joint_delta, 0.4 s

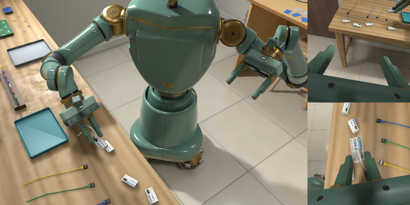R joints 84 40 -46 93 -128 95 -43, 654 -167 117, 35 53 -77, 84 -55 1, 24. L joints 43 61 20 138 -118 100 -26, 467 270 239, 66 -55 -52, -68 -72 -10, 91. Torso joints 160. Camera 1157 110 809, -70 -12 -70, -18 98 1

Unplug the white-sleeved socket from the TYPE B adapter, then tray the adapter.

R488587528574628564343476 L706408183455469467520489
